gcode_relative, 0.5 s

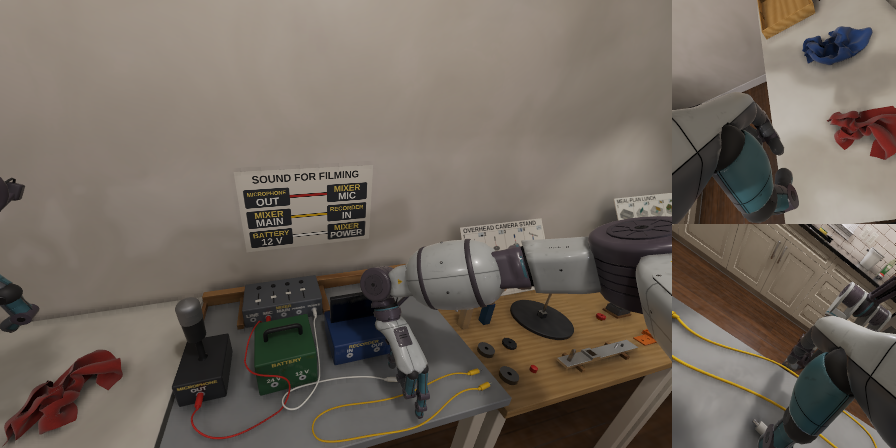R 571 -283 47, -3 0 -100, -100 -5 3, 72, tips 21 -5 153, 21 121 154, 9 54 93. L 612 416 337, 7 -25 -97, 24 -93 26, 10, tips 24 -36 133, 26 -80 136, 8 -54 93. Base. Head -14 24. Camera 202 -22 664, 89 -21 -41, -23 -97 0

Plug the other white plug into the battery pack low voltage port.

T1 G91 G1 X0.0 Y0.0 Z0.0 A0.0 B0.0 C0.0 S50.9
T1 M100 (thumb) 0.1 15.3 0.1
T1 M100 (index) 0.0 -16.7 -0.7
T2 G91 G1 X0.0 Y0.0 Z0.0 A0.0 B0.0 C0.0 S11.0
